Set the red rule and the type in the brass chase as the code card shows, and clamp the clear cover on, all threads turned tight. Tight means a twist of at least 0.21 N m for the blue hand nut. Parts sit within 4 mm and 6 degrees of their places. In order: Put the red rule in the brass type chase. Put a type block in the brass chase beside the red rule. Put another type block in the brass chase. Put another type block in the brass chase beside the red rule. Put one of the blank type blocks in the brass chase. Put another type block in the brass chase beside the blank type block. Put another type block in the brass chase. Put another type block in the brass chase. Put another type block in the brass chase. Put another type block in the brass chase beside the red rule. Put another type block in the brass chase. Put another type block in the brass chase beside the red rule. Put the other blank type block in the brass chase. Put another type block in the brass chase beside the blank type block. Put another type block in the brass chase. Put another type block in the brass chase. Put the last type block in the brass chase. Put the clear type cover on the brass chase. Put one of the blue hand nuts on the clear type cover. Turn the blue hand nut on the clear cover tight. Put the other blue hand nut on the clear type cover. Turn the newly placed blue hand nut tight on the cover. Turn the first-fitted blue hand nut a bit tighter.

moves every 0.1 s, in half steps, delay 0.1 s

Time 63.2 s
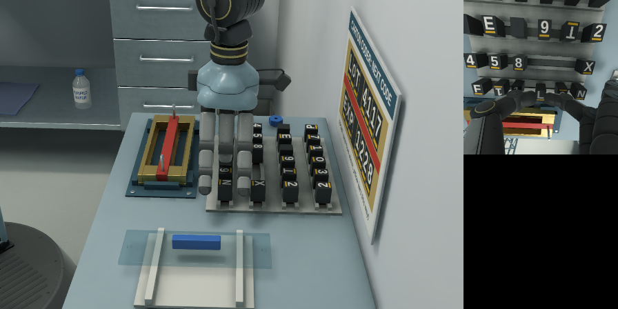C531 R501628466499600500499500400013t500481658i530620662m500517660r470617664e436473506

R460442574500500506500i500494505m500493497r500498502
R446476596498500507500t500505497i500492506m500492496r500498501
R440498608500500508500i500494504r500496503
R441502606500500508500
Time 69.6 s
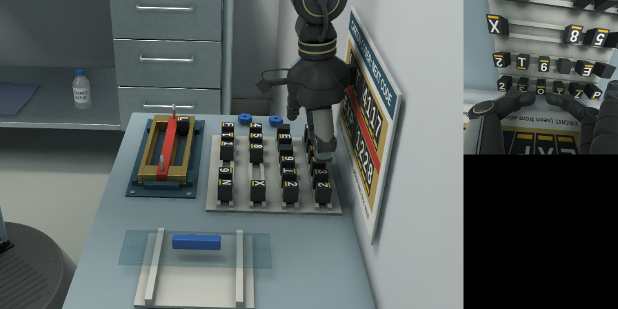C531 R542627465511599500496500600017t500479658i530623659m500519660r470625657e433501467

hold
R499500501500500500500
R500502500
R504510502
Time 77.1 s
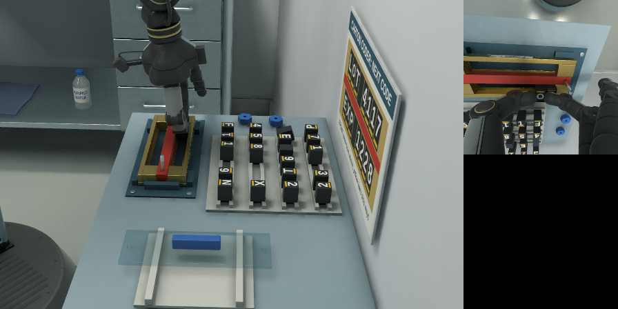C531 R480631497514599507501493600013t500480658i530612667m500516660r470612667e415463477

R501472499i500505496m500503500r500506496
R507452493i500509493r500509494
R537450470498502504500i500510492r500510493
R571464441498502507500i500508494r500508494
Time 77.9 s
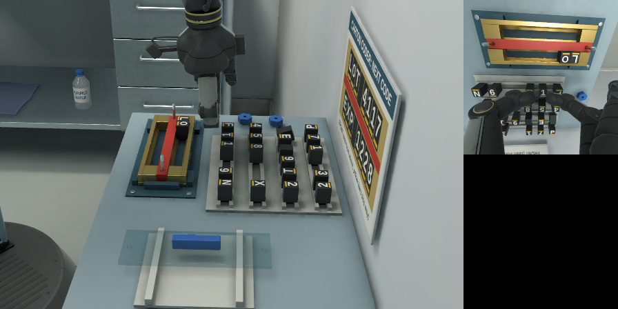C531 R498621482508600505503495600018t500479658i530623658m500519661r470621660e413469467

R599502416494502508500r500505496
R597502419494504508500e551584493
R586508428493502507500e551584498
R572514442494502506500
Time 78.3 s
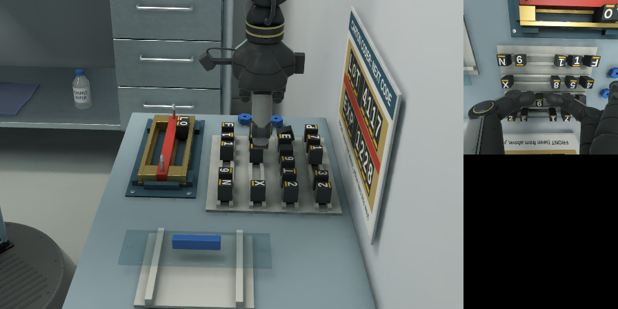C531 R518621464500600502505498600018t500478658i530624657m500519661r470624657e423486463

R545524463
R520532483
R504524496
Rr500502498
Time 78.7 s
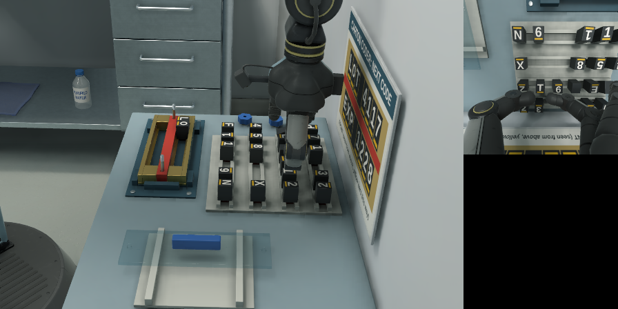C531 R529625456497600501506500600018t500478658i530624657m500519661r470623658e430500464

hold
hold
hold
hold
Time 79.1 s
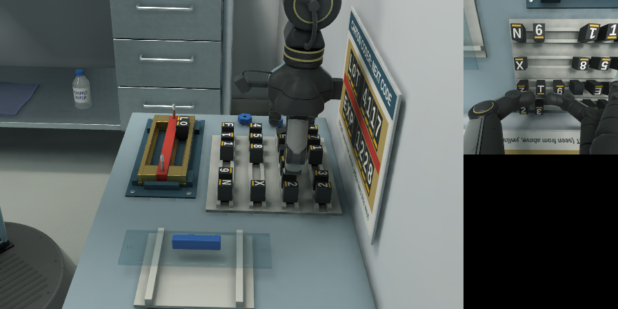C531 R529627456498600500506500600018t500478658i530624657m500519661r470623659e430500464

R499498501
hold
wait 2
R499510501
R499518501497498500500
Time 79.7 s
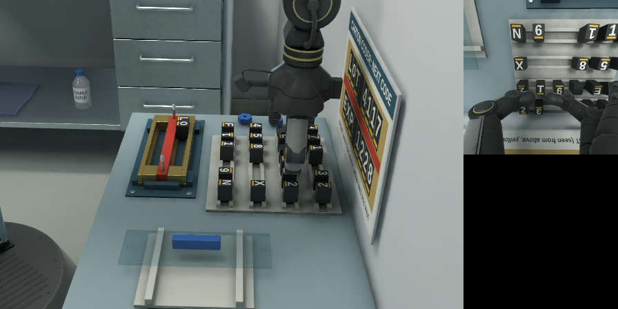C531 R529626456498600500506500600018t500478658i530624657m500519661r470623659e430499464

R499522501
R499518501
R497514500
R499510499
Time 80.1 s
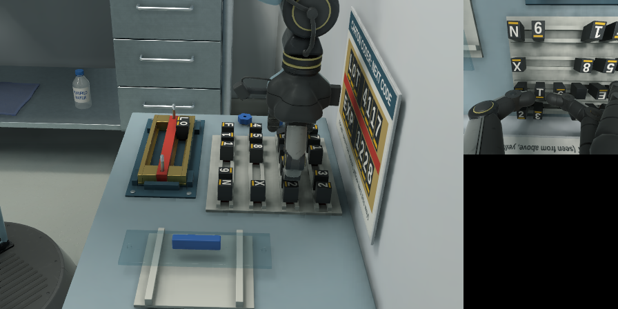C531 R529630456498600498505502600018t500478658i530624657m500519661r470623659e431501464

hold
R500502500
hold
Rr500502498
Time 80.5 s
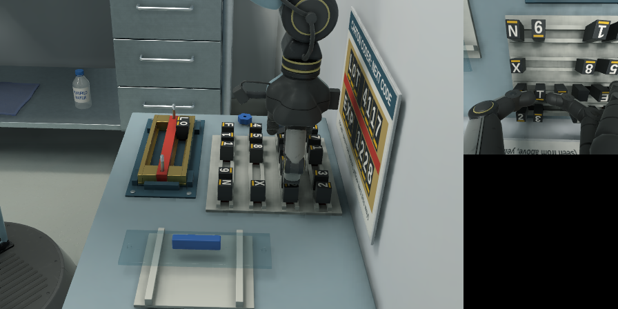C531 R529631456498600499505502600017t500478658i530624657m500519660r470623659e432502464

hold
Rt500503500m500497500
R500502500t500505500m500495500
Rm500495500
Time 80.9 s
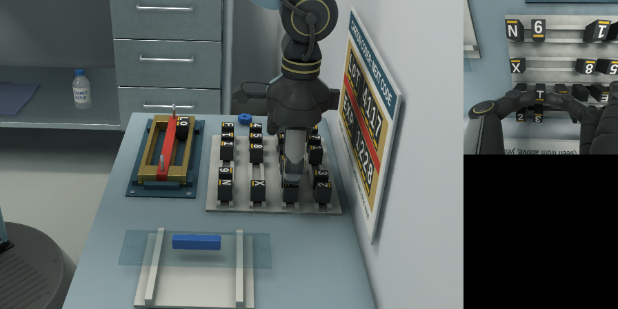C531 R529631456498600499505501600016t500479658i530624657m500518660r470623659e432502464

R500502500t500504500m500495500
R500504500t500501498m500497498r500502498
R500502500t500502497i500495504m500494496r500499501
R500496500t500504496i500493506m500492495r500495504
R500476500i500493506r500491507
R496450501500508500500t500506497i500492506r500491507
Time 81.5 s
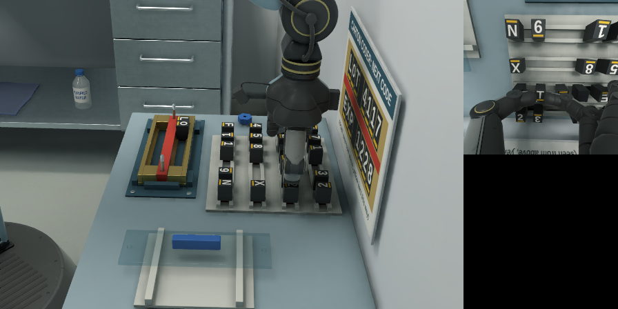C531 R529631456498600499505501600012t500480658i530621660m500516660r470622660e432502464

R484428507500528500500i500492506r500492506
R471424511499550501500i500492506r500492505
R461452515499570501500i500492505r500492505
R457484519499580501500i500492505r500492505
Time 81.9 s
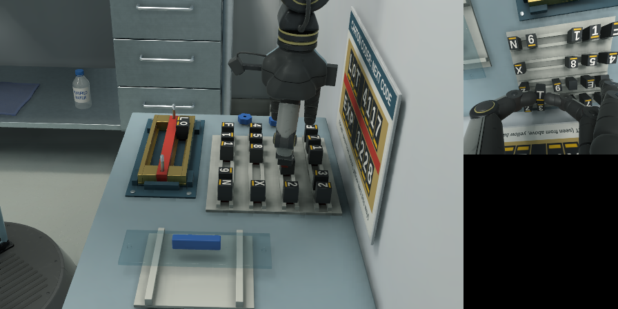C531 R525619457498600499524502597012t500480658i530612667m500516660r470611668e428491466

R453500520499586501500i500492505r500492505
R450498520497590503500i500492505r500493504
R449498522497592503500i500493504
R450498520497592503500
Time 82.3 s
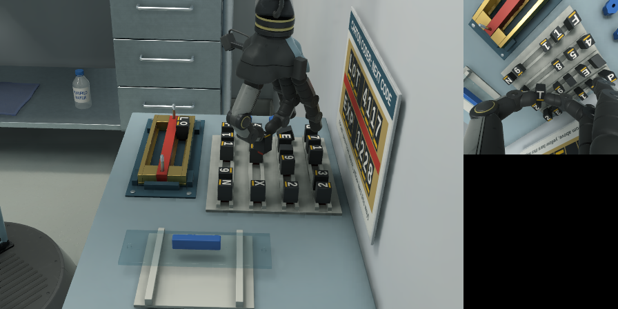C531 R516617461496600499576504565012t500480658i530603673m500516660r470602674e426479474

R449498522497594503500
R447498523496596501500i500498501r500498501
R447500523496596501500
R447500523494598503500e495466547
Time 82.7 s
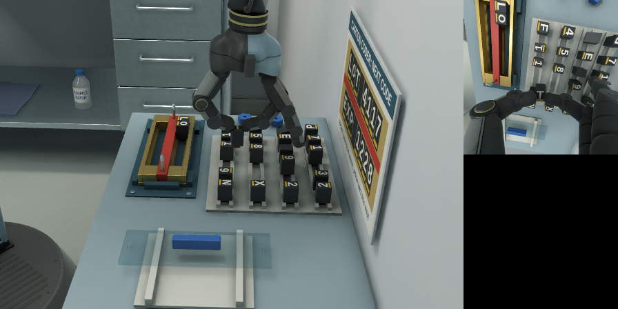C531 R505617466495600499600505501012t500480658i530598675m500516660r470599675e425470483

R446498521494598503500e496468548
R444498523494600503500
R443498524494602503500
R444500523493600504500
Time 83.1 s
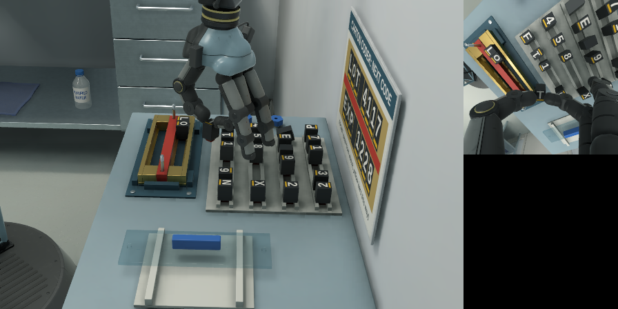C531 R493617471493600500575505434012t500480658i530597676m500516660r470598675e424463494

R447502523493596504500
R456510520493584504500
R464520515494566503500
R480528508496536501500
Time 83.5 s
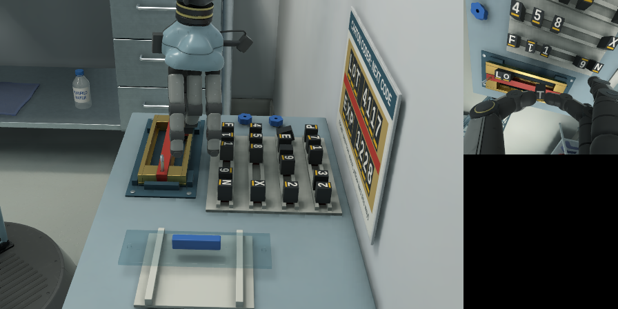C531 R482618475491600501515502401012t500480658i530597676m500516660r470598675e424458505

R491530503499512501500
R499520501
hold
hold
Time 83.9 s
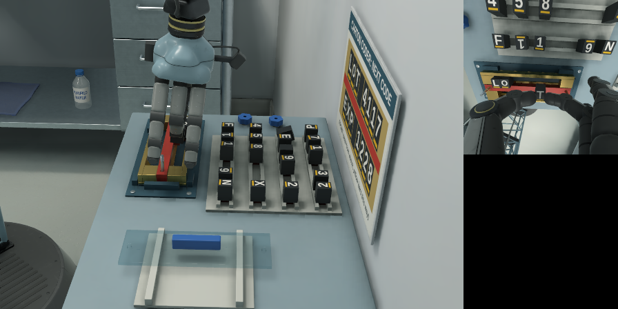C531 R480623476490599501499501400012t500480658i530597676m500516660r470598675e427461507

hold
R500502500t500505497i500499500m500493497r500499500
R500506500t500504498m500494498
R500508500501502501500m500495498
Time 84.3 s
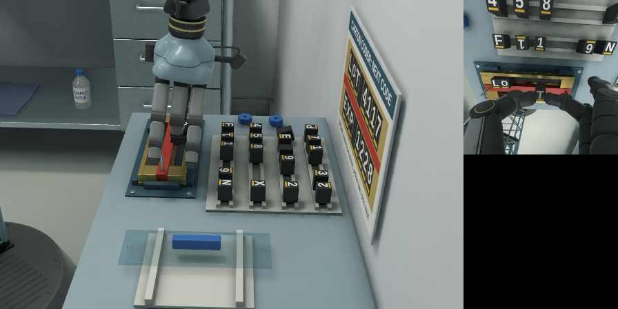C531 R480623476490599501499501400012t500480658i530597676m500516660r470598675e427461507

R500510500503502500500t500503498i500502499m500496498r500501499
R500512500i500505497r500504498
R500512500i500507496m500497498r500506497
R500512500i500507496r500507496
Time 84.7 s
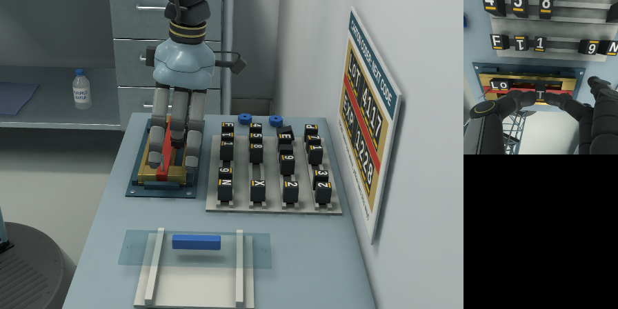C531 R480625477490599502498502400012t500480658i530598675m500516660r470598675e428462506

R500512500i500506497r500507496
R500510500t500502499i500505497m500497499r500506497
R501506499i500504498r500505497
R503504500i500504498
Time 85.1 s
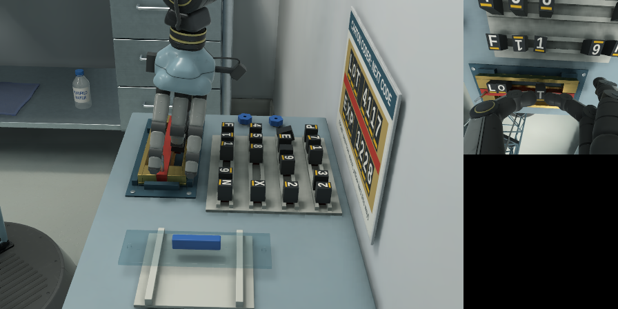C531 R480628477490599502498502400013t500481658i530605671m500516660r470606670e429464506

R500504500500500497500r500502499
R497508500500500492500i500502499r500502499
R494510500499500487500
R494510500499500487500
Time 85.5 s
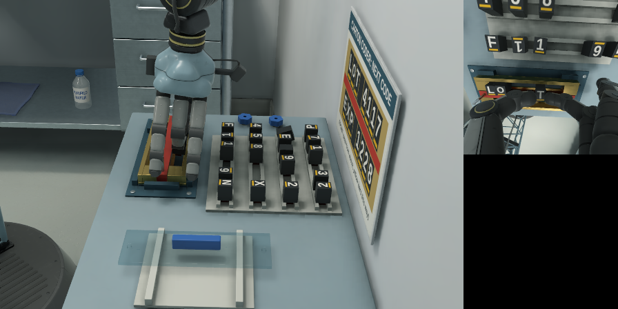C531 R480629477492600502498502400013t500481658i530610669m500516660r470610668e429464505

R496508501500500489500
R497508500
R497508497
R500506500
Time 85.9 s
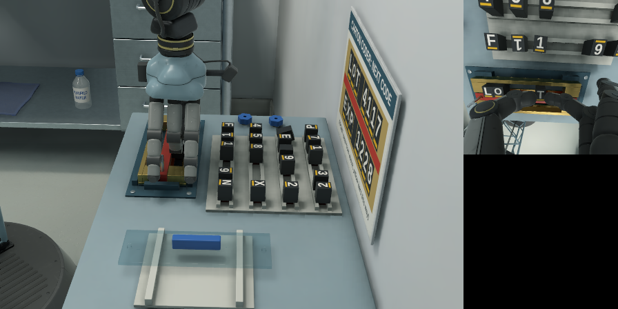C531 R479631477500600502498502400013t500481658i530610668m500516660r470610668e427463502

hold
hold
Ri500501499r500501499
R500498500t500501500m500499500
R500496500t500499500i500500501m500501500r500500501
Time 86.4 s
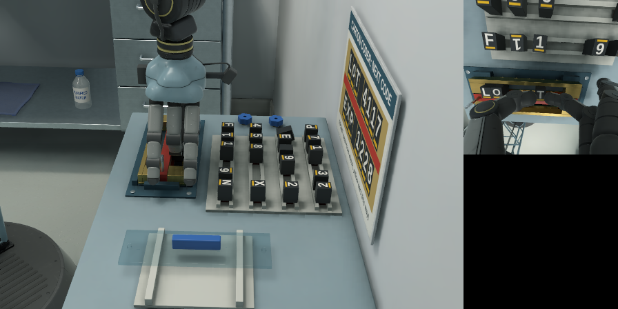C531 R479632477500600502498502400013t500481658i530610668m500516660r470610668e427463501

R499490499
R500472500i500499501r500499501
R506454500500506500500t500496500i500505496m500504500r500505496
R537448501500534500500i500509493m500504500r500508494
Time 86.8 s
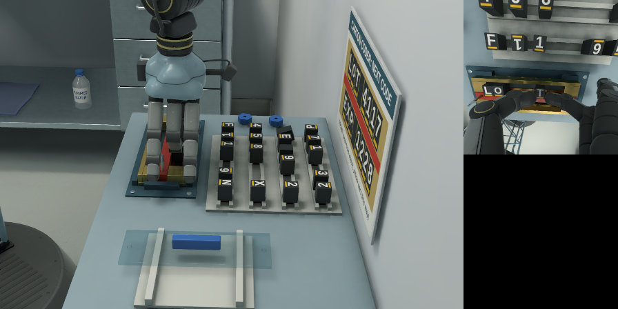C531 R479629476500600502498502400014t500480658i530610669m500517661r470610669e426461502

R571456499499564501500i500511492r500510492
R592476501500584503500i500509492r500509492
R600492501499592501500i500506495r500507494
R598500498497590503500i500504496
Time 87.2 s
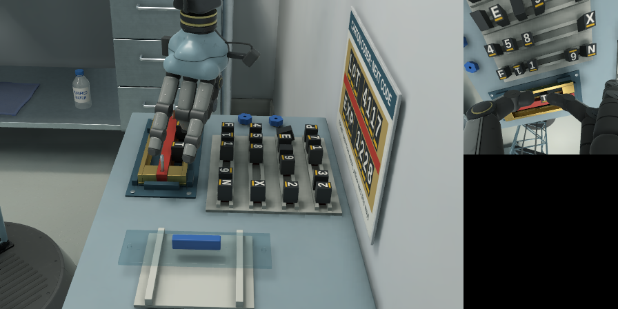C531 R492621477499600502460501409021t500477658i530621660m500521661r470619661e429462512

R596500499496586501500
R592500501497586500500
R591500499497586500500i500505496
R584508498497578500500i500503497e546578545
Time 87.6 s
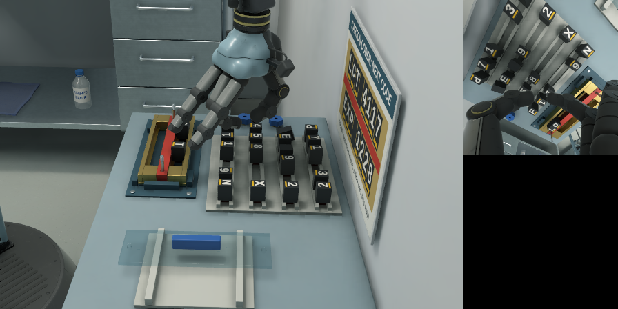C531 R512620476498600501412499452021t500476658i530621660m500521661r470624657e441475523

R574520502497566500500i500504496e542580540
R552528503499548499500i500501499
R526532498499524499500
R504528496
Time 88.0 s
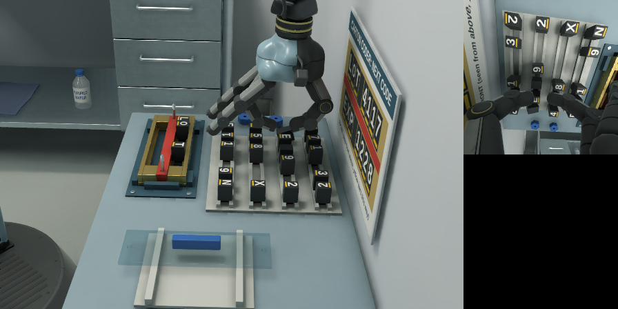C531 R527624477497600501400497499021t500476658i530625657m500521661r470624657e449491530

hold
hold
hold
R500500500
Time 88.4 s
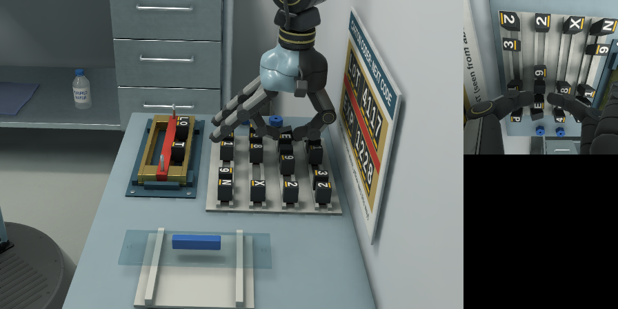C531 R528627476498600500400498502021t500476658i530625657m500521661r470624657e451494530

R501506499
R501514499501498499500
R503520497501496499500
R501520499
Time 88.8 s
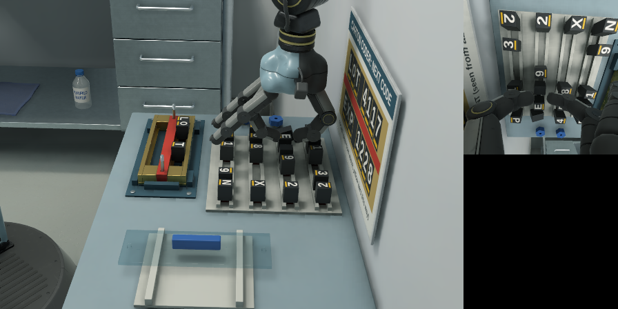C531 R528629476498600501400498501021t500476658i530625657m500521661r470624657e451495530

R500516500
R499510499
R499506499
hold
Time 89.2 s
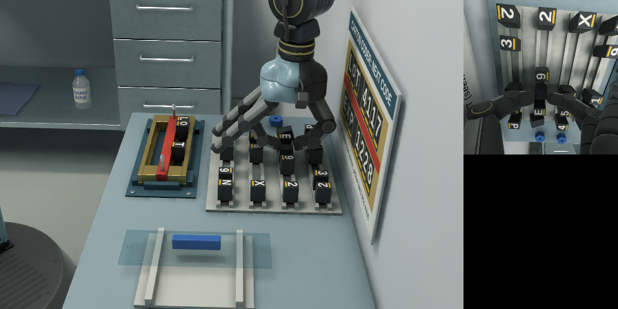C531 R529632476498600501400498500021t500476658i530625657m500521661r470624657e452497529

hold
Rt500503500m500496499
R500504500t500505500m500494499
R500506500
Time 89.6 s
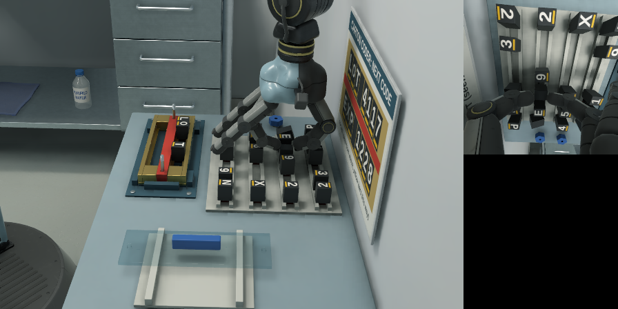C531 R529632476499600501400499500021t500477658i530625657m500521661r470624657e452497529

Rt500501500m500499500
R497506500t500501499i500499501m500497499r500499501
R497502500t500502498i500495505m500495497r500496503
R497484500i500493506m500495498r500494505
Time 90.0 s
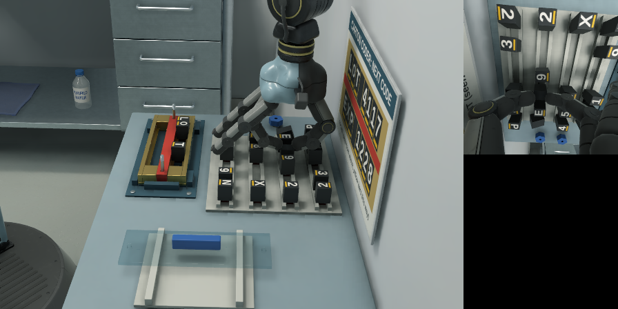C531 R529632476499600501400499500017t500478658i530624657m500518660r470624658e452497529

R497462500t500503498m500495498r500493506
R484432498t500504498i500495504m500494498r500492506
R463418496500500503500i500497502m500493497r500492506
R428438491498500504500t500505498i500497502r500492506
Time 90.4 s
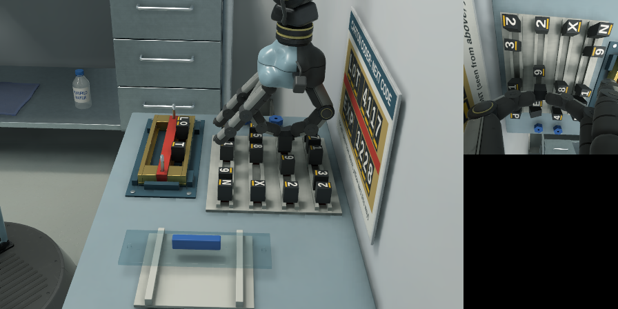C531 R526623476499600501400499500016t500478658i530614666m500518660r470615665e449491529

R398472489498502507500i500497502m500492496r500492505
R383494488i500499501r500492505
R380498485498502507500
R380500485500500508500t500506497i500501499r500493504
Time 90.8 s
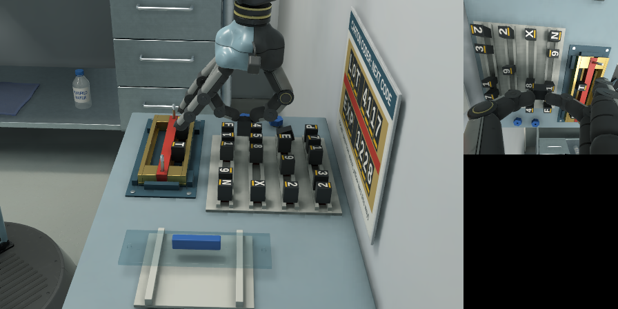C531 R505617473496600500400496501016t500478658i530608670m500518660r470606671e442476532

R389502488500500508500
R405510488
R425518491500502506500i500496502r500496502
R456528495
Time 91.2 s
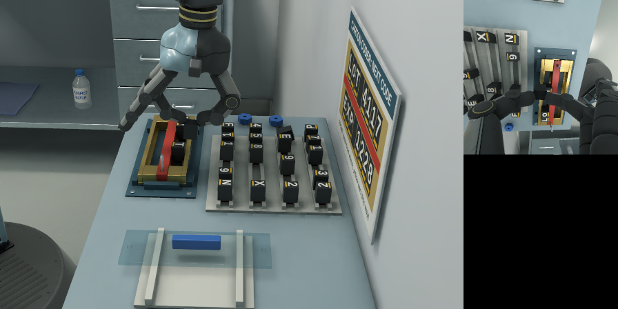C531 R483618471492600500400492501016t500478658i530608670m500518660r470600674e435467531

R484530498i500495503
R499520499i500495503r500498501
hold
hold
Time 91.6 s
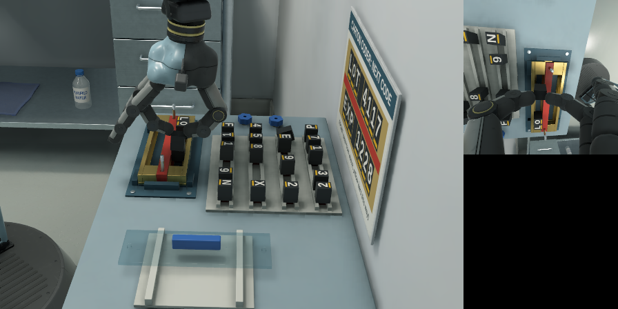C531 R480623470490600500400490502016t500478658i530602673m500518660r470598675e436468529

hold
R500500500499500501500
R499504501500500503500
R500510503501500504500
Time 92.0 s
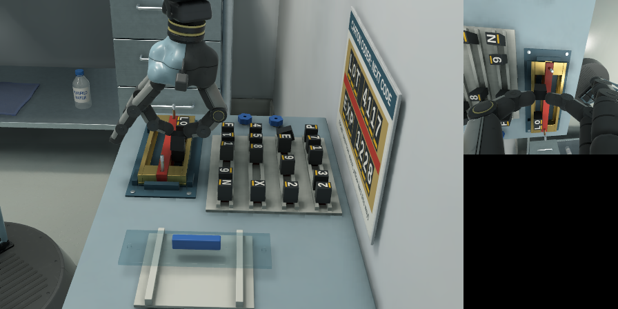C531 R480623470490599499401490502016t500478658i530601674m500518660r470597676e437469530

R500512500501500504500
R499512499
R497512500
R499512501
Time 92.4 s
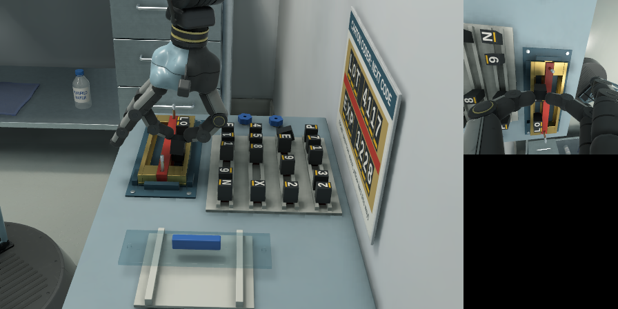C531 R480626471487599500401487502016t500478658i530601674m500518660r470597676e438471530

R500512500
R500510500
R500508500
R501506499
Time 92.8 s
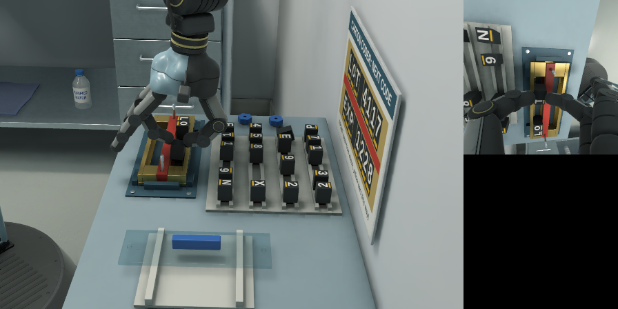C531 R480628471487599500401487502016t500478658i530601674m500518660r470597676e439473529

R503504500
R500506500500500494500
R497508500500500489500
R494512500502500487500
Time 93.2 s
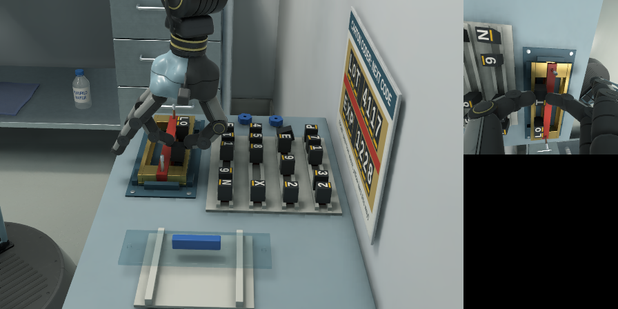C531 R480629471490599500401490502016t500479658i530601674m500518660r470597676e439473529

R496514498503500489500
R496510498503500492500
R496508498503500494500
R497506500503500497500
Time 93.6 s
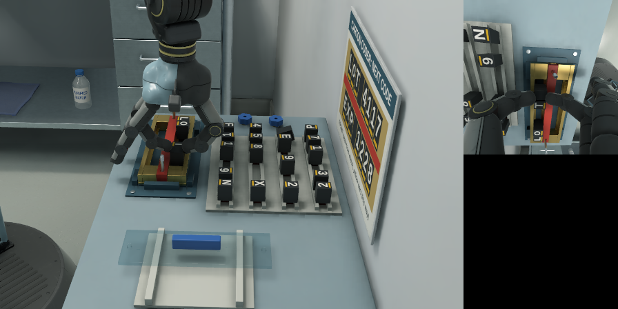C531 R479632471497600502400497502016t500479658i530601674m500518660r470597676e437470523

R498504504
R500500508
R500500511
R500500511
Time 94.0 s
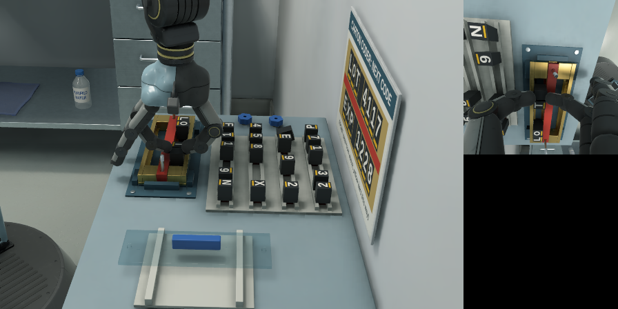C531 R479632472498600503400498502016t500479658i530601674m500518660r470597676e437470522

R500500511
R500498511
R500498511
R500500511
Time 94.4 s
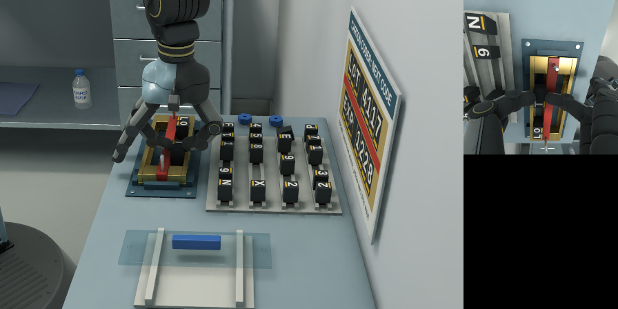C531 R479632474498600503400498502016t500479658i530601674m500518660r470597676e437470523

R500500511
R500500511
R500498511
R500498511
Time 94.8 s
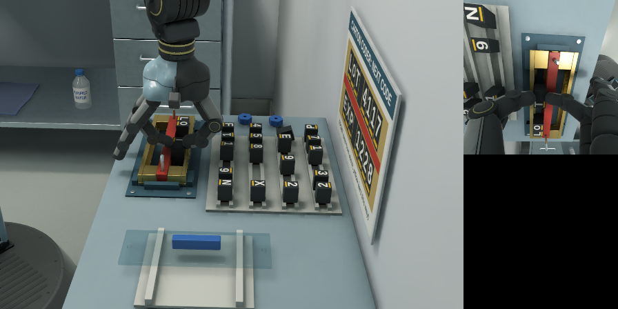C531 R479632477498600503400498502016t500479658i530601674m500518660r470597676e437469525

R501500510
R501500510
R500500511
R500500511
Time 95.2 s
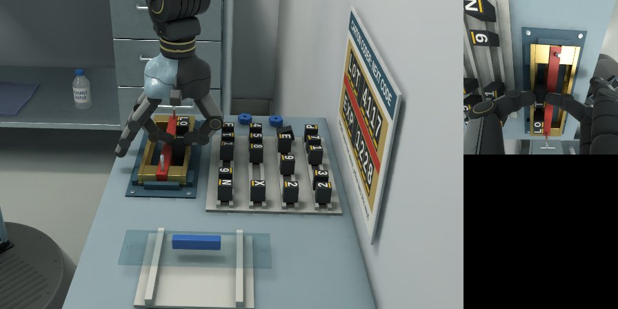C531 R479632479498600503400498502016t500479658i530601674m500518660r470597676e437469526

R500500511
R500500511
R500500511
R500498511
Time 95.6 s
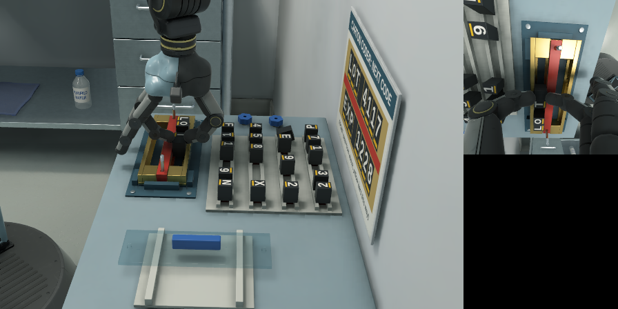C531 R479632481498600503400498502016t500479658i530601674m500518660r470597676e436468528

R500500511
R500500511
R500500511
R500498511
